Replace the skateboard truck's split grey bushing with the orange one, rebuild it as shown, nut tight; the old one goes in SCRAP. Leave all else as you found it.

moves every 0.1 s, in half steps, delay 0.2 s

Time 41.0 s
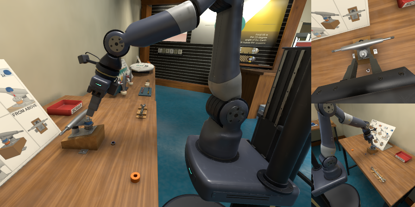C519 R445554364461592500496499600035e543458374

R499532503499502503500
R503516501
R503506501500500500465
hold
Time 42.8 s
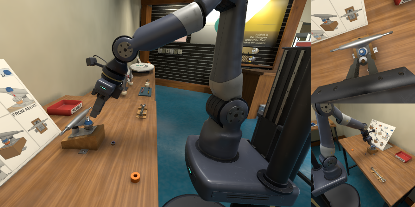C519 R452556364458591500500500600024e548457375

R521590501
R509582500
R504562500
R503544501
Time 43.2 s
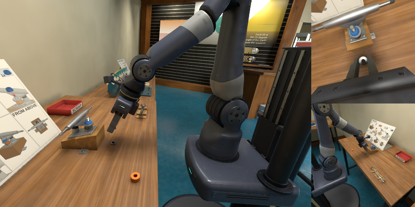C519 R463573364458591500500500600024e543458374

R501526502
R501516502
hold
R500502500
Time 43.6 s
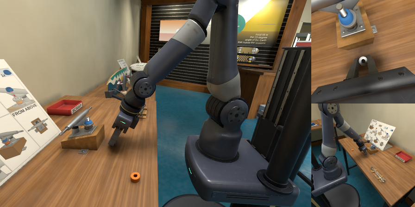C519 R463581364458591500500500600024e538460373

hold
hold
R501500502500498500510
R501500502500498500507
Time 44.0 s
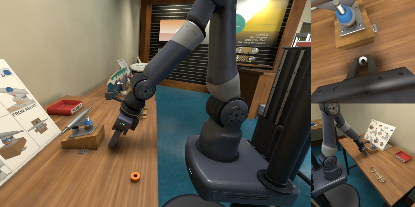C519 R463582364458591500500500600024e537460372

R501500502500500500500
hold
R502496499
R502486499
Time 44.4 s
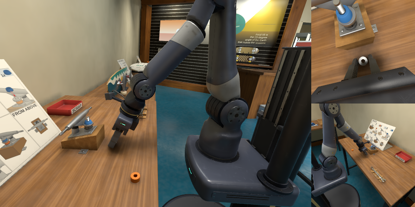C519 R463583364458591500499500600031e537460373

R500472500
R498456501499500494497
R496442502500500485497
R494420501501500478500
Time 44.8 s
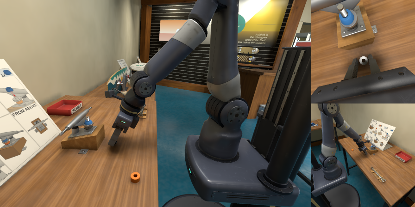C519 R463580364458591500499500600031e540459373

R489404501500500471500
R468410502500500467500
R441430501501500464500
R419464500502500466500
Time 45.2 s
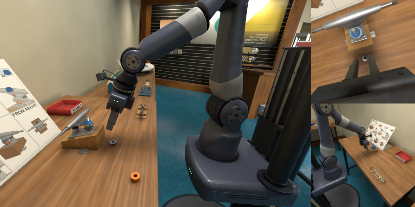C519 R462563364472596500499500600028e547458374

R412496501500500471500
R442530503500502480500
R477552502
R498548501
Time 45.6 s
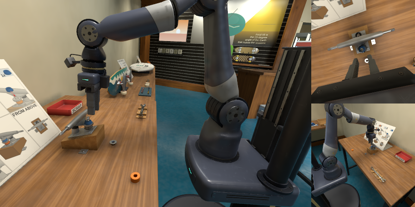C519 R446554364496600500499500600028e527464373

R503534501
R503518501
hold
hold
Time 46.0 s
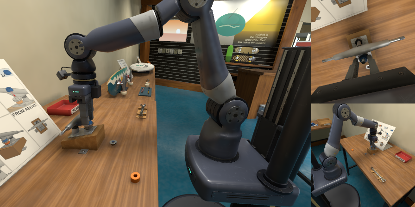C519 R443563364500600500500500600028e520467372

R501500502500500500472
hold
hold
hold
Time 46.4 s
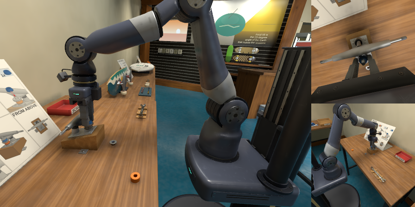C519 R443564364500600500500500600024e519468372

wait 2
R500488500
R500474500
R503466501
R504466503
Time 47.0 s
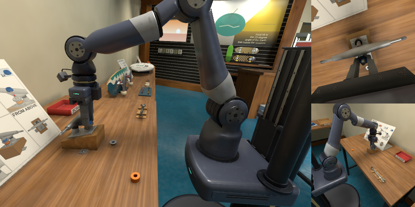C519 R443563364500600500500500600023e520467372

R516470515
R532474531
R552484551
R564498563
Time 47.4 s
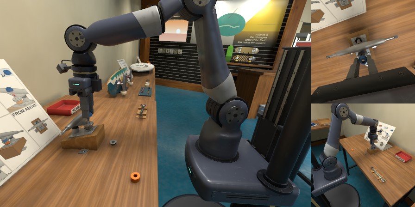C519 R445556366500600500500500600023e525464374

R564524561
R556548553
R533572533
R516584515
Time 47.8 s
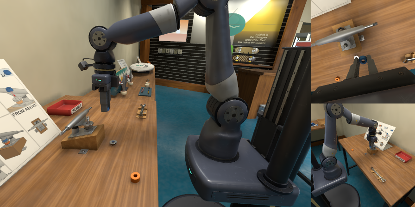C519 R457557377500600500500500600023e534461377

R505584506
R502572504
R501554502
R502536499
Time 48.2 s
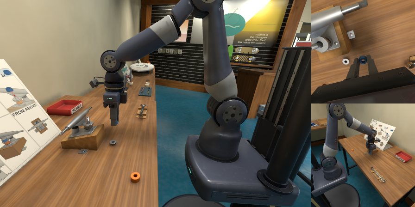C519 R461576382500600500500500600023e526464379

R502522499
R502514499
hold
hold
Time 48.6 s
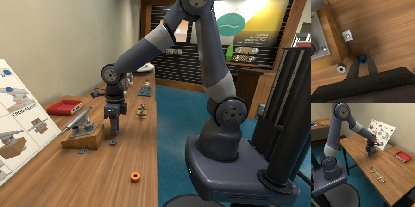C519 R461583382500600500500500600023e523466379

R501500502500500500510
R501500502500500500507
hold
hold
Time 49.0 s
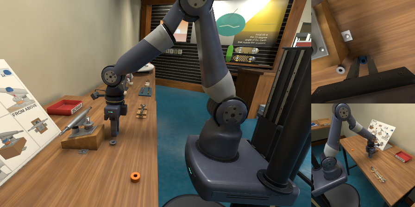C519 R461584382500600500500500600030e523466379

hold
R502492499
R502482499
R500476500
R500474500500496500497
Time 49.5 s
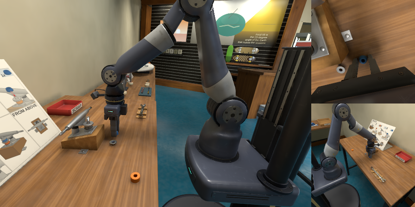C519 R462583382500600500500500600030e523466379

R500462500500480500500
R500448500500462500500
R500430500500446500500
R497420499500436500500
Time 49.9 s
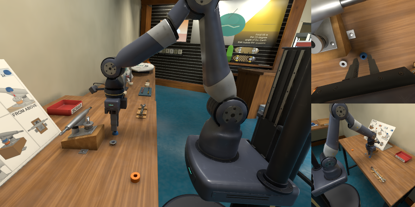C519 R461576382500600500490500599027e527464379

R490424493500432500500
R480436485500432500500
R465452477500430500500
R453468469500430500500
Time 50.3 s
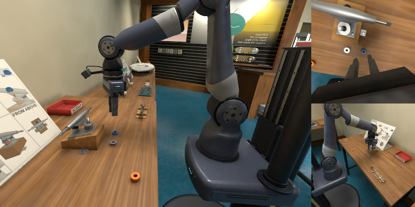C519 R460560381500600500445500584027e535461378

R442484461500430500500
R434494453500430500500
R431500451500430500500
R435506455500436500500
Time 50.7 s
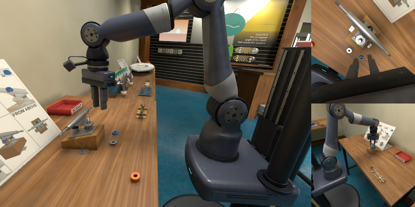C519 R446554372500600500407500538027e526464375

R455520470500452500500
R475536483498468501500
R491538495
R500528500501496502500
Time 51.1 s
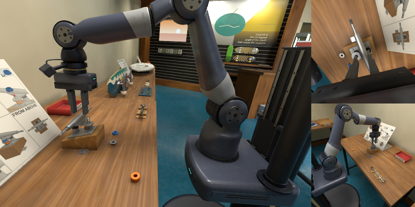C519 R436558364501600500400501501027e515470372

R503516501501500502500
R503504501500500500472
hold
hold
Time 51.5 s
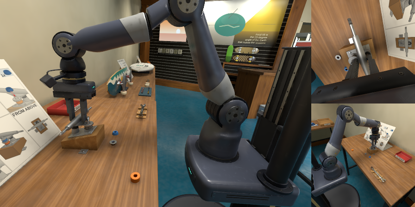C519 R436562364500600500400500499023e514471372

hold
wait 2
R503490501
R503480501
R501472502
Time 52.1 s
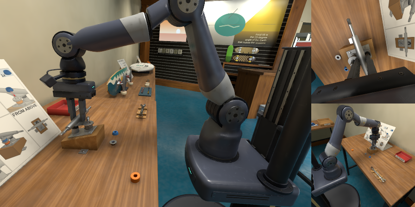C519 R436562364500600500400500499020e514471372

R500470500
R500470500
R503470501498500501500
R518464505495500504500
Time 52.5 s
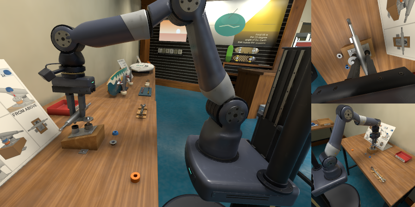C519 R435557364500600500400500499020e515470372

R536456510493500508500
R566464518491500509500
R591480524489500510500
R605492526487500510500
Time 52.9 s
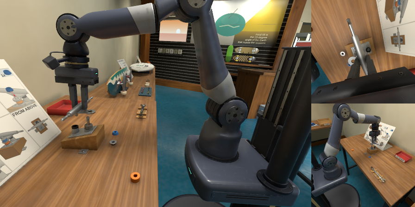C519 R440549365496600496400496499020e526464374

R604502524489500510500
R599522522489500510500
R589542520487500510500
R573568519487500510500
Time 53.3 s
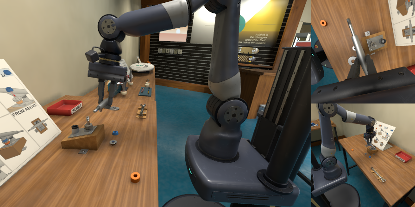C519 R460548370489599489401489500020e545458377

R551584514489500510500
R536584510490500507500
R528574509492500506500
R519560507
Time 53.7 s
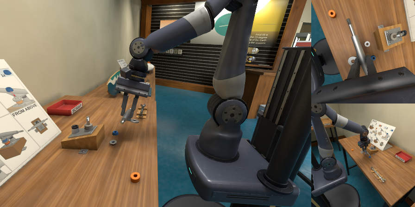C519 R475562373481596480402481501020e555456378

R508542503
R503526501
R500514500
R500506500
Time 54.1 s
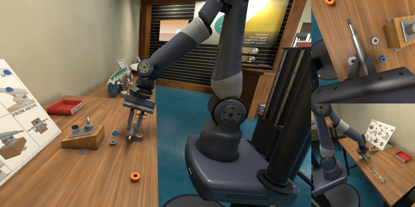C519 R479576375479595476402479502020e548457379

hold
hold
R500498500
hold
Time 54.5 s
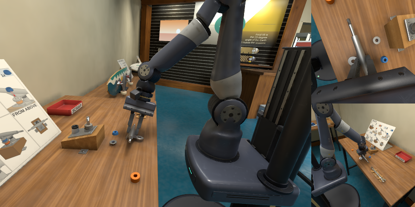C519 R479577375478595476402478502020e547458380

R500500500500500500500
hold
R500498500
hold
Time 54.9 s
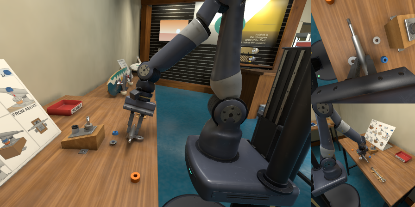C519 R479577374478595476402478502020e547458380

hold
R501498502
hold
R501500502500500500510
R500500500500500500507
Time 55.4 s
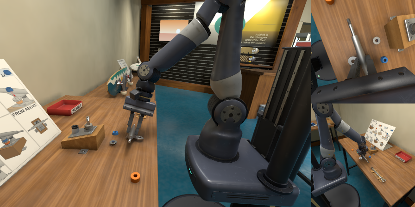C519 R479577374478595476402478502020e547458380

hold
hold
R501496502
R503490501
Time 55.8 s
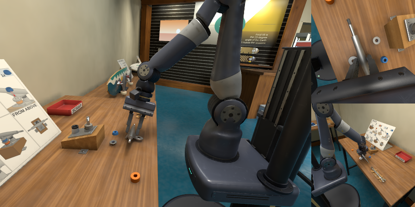C519 R479577374478595476402478502027e547458380

R503482501
R500478500
R493470499504492505510
R482456495516476510500
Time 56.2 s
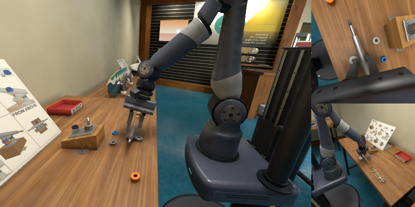C519 R479575374478595476402478502027e550457379

R470440492528460518500
R453426489539446522500
R438430485545436521500
R423446481549434519500
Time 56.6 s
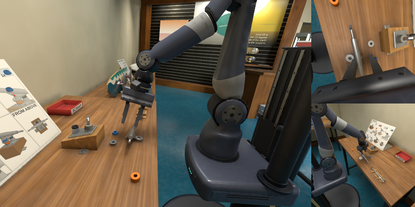C519 R474564373474595485407471477037e558456377

R411470475550434517500
R401486473551436514500
R407504475549442510500
R424520480543452507500
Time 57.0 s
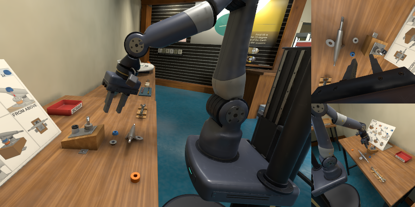C519 R459554369465594503431476432037e553457376

R453534489529468504500
R480548496512486503500
R498552501
R503544501500500500500
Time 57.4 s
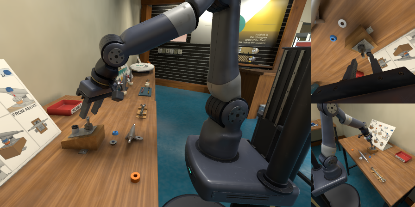C519 R443558365457589517461499408037e538460371

R504528503
hold
R501500502498500501463
hold
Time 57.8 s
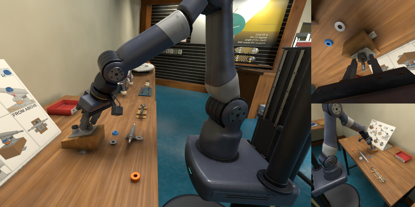C519 R442567365457588518463500407037e532462369

hold
hold
hold
hold
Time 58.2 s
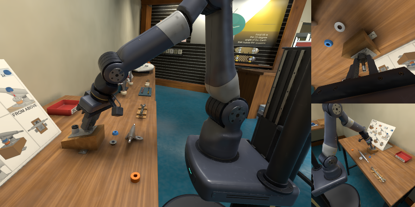C519 R442567365456588517463500407024e532462370

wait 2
R501486502
R501470502
R501464502
R502466499
R502466499
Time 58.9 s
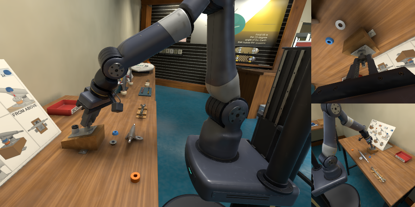C519 R442563365456588517463500407023e534461370

R497464504500502500500
R483470521500504500500
R465476543500508500500
R442486569500514500500
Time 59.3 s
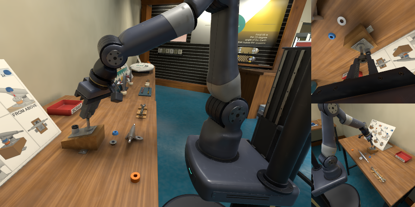C519 R442556365457588518462500408023e538460371

R425494590500516500500
R417498601500516500500
R412498605500518500500
R410498606500518500500
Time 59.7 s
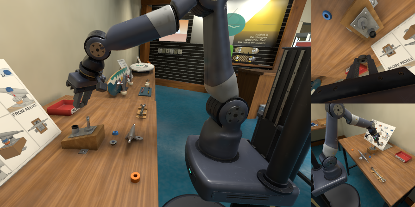C519 R428554381459589522453500412023e530462374

R411500608501518502500
R416510603503518501500
R415522601503518501500
R423538591501516502500
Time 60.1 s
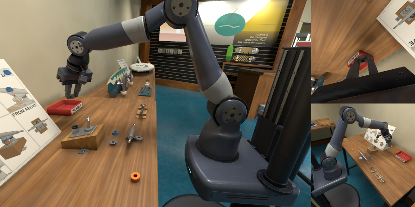C519 R409554404463589526441500419023e513471381

R433548580502514504500
R446548565502512504500
R457540551501510502500
R471526533501508502500
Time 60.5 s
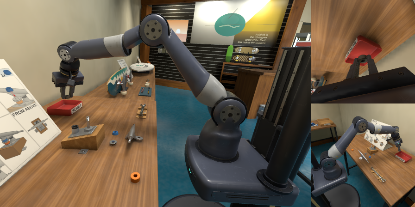C519 R392564425466589531432500427023e493491391

R483518521
R493506510
R499500503
hold
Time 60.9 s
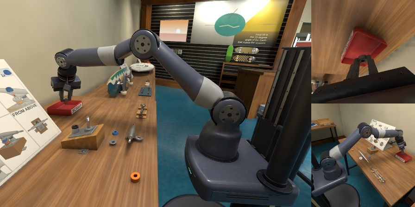C519 R388569430467588533429500429023e489498393

hold
hold
hold
R501498497
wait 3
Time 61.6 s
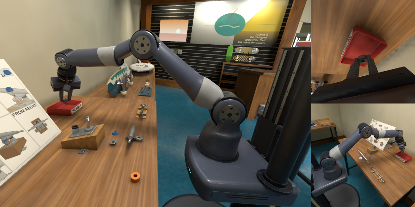C519 R388569430467588533429500429023e489498393

R496514511
R490532520
R489544518
R494542511
R500532504
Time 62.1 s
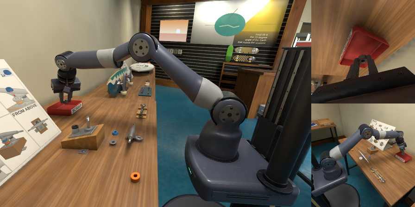C519 R386574432467588533429500429023e486503395

R501522502
R502514499
R503512501
hold
